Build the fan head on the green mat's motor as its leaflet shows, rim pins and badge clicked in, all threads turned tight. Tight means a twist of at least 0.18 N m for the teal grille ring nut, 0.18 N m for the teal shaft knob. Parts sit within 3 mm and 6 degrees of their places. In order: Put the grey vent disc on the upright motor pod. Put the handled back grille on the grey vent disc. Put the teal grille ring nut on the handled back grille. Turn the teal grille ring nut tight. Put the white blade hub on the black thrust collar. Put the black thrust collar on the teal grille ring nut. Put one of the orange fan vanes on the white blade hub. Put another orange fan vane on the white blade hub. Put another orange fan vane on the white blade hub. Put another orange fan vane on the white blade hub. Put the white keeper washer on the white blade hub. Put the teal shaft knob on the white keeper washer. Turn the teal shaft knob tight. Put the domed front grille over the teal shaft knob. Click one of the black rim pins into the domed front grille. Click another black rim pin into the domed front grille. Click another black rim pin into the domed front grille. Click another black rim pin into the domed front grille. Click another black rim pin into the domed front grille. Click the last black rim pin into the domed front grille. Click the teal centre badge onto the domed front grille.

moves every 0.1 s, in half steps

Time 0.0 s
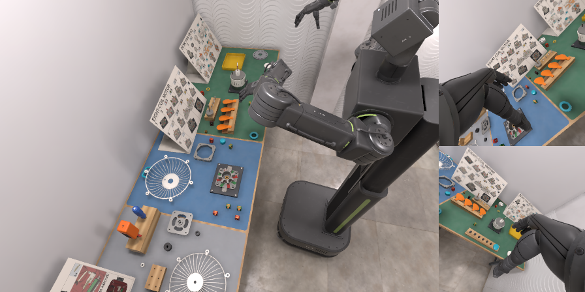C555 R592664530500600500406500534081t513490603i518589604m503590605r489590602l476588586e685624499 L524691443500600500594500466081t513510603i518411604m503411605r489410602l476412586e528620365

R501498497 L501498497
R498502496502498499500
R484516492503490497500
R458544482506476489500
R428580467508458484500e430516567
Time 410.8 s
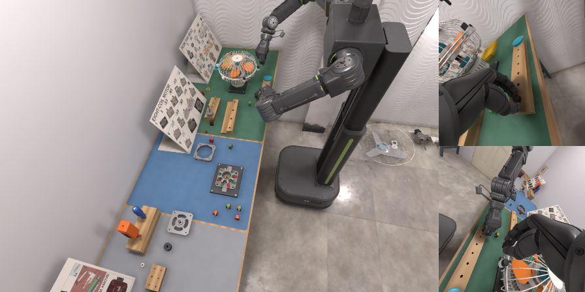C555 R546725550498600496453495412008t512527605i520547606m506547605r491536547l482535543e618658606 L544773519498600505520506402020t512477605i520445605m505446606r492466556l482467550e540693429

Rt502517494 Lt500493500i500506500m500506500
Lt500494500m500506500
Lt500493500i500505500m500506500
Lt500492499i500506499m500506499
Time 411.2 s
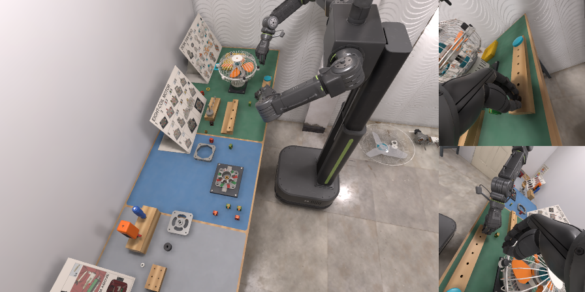C555 R546725550498600496453495412008t512527605i520547606m506547605r491536547l482535543e618658606 L545773519498600505520506402011t512474606i520450606m505452606r492466556l482467550e540693429

Lt500497499i500507499m500501499
Lt501491497i500503499m500503498r500500499l500500499
Lt502485495i499505498m500506497r500500498l500500498
Lt502479493i498506497m499508496r500500497l501500498
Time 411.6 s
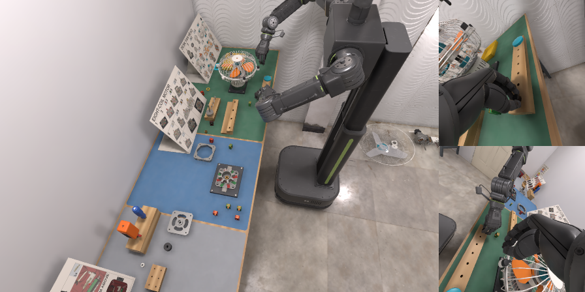C555 R546725550498600496453495412008t512527605i520547606m506547605r491536547l482535543e618658606 L544773519498600505520506402009t512473605i521451606m506452605r492466555l482467550e540693429

Lt502481493i498507497l501500498
Lt502482494i498508497r500500498l501499498
Lr500500498
Li498509497r500500498l500500498
hold
Lr500500498l500500498
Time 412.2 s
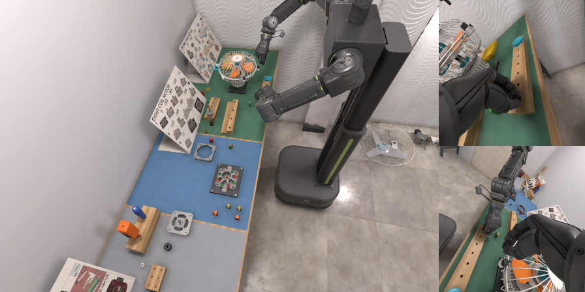C555 R546725550498600496453495412008t512527605i520547606m506547605r491536547l482535543e618658606 L544773519498600505520506402007t512472605i520451606m504453605r492466550l482467545e540693429

hold
R499496498
R486486502e487494499 L500492500m500506497r500499498l500499498
R469472506e477490498 L502480499
R441452513e459488494 L502466499
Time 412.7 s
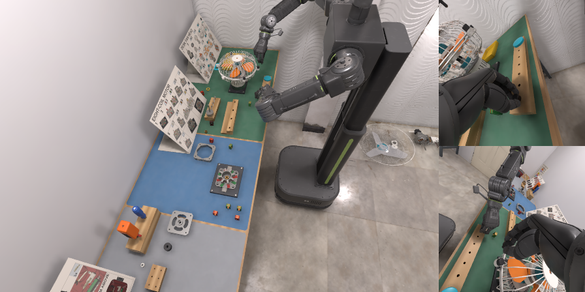C555 R544723551498600496453495412008t512527605i520547606m506547605r491536547l482535543e616658606 L544772519498600505520506402007t512471605i520450606m504453605r492466549l482466544e539692429

R422436517e444486490 L501452498
R410426518e434484486 L498434499500498500500i498510496r500499499l500499499e474454496
R410426518 L492416500500494500500
R426436516 L479400506500486500500
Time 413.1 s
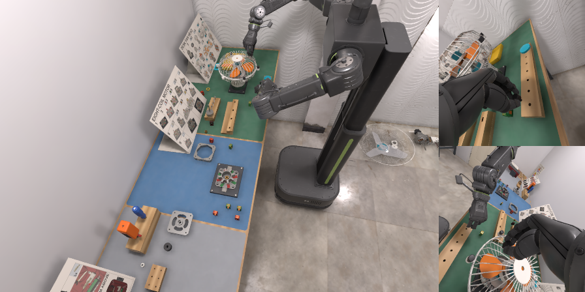C555 R528710555499600495454495412008t512527605i520547606m506548605r491536547l482535543e607655604 L543760519497600506522506403007t512471605i520451605m504453605r492465547l482465543e536686428

R449454509 L464392512499476498500
R472472505 L453386519499468498500
L445384521499462498500e478440512
L440384522500458500500e480438520
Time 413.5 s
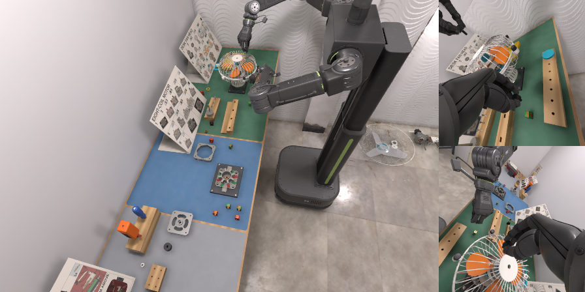C555 R523706556499600496453495412008t512527605i520547606m506548605r491536547l482535543e602654602 L535741522497600505540505409007t512471605i520451605m504453605r492465547l482465542e532677428

L438384523500456500500
L436390523500456500500
L435398521499456498500
L437416521499456498500
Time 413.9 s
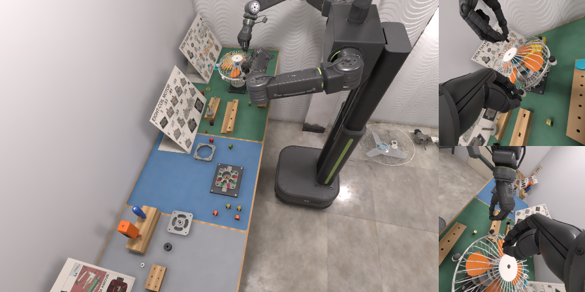C555 R523706556498600496453495412008t512527605i520547606m506548605r491536547l482535543e602654602 L523723526497600504563505422007t512471605i520451605m504453605r492465547l482465542e529667431

L443436519500460500500
L454462514498468501500
L468478511499478502500
L483490505501486502500
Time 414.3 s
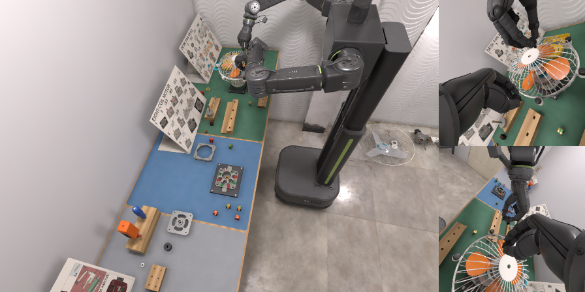C555 R523706556498600496453495412008t512527605i520547606m506548605r491536547l482535543e602654602 L516716529497600502576504435007t512471605i520451605m504453605r492465547l482465542e529663437

hold
hold
hold
L501500498
B507499500
